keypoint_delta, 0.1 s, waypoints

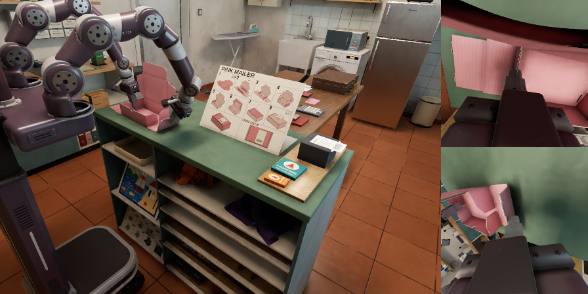R -193 494 1084, -44 82 37, 62 57 -54, 0. L -425 511 1297, 11 98 14, 78 0 -63, 2. Base. Camera 551, 2 50 87, 100 -4 0

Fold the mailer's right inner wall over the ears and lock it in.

R500502501499500500499500500 L499511500496500504503500498 B500501500
